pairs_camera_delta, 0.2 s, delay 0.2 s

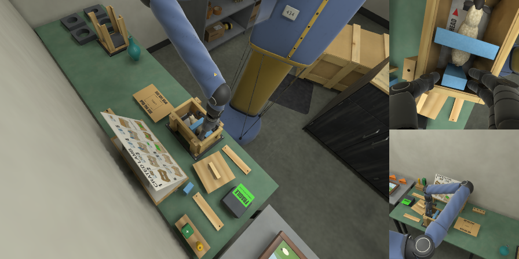R 70 16 988, -7 42 91, 61 -70 37, 64, tips 0 -44 176, 15 42 178, -15 42 178. Base. Camera 1059, 6 -43 -90

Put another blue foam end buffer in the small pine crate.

position x=+0 y=-14 z=-60 rotation rx=-0.8 ry=+3.2 rz=+7.1 grip=+7 thumb thumb_x=+0 thumb_y=-2 thumb_z=+0 index index_x=+0 index_y=+3 index_z=+0 middle middle_x=+0 middle_y=+3 middle_z=+0 | base forward=+0 left=+0 turn_left=+0.0
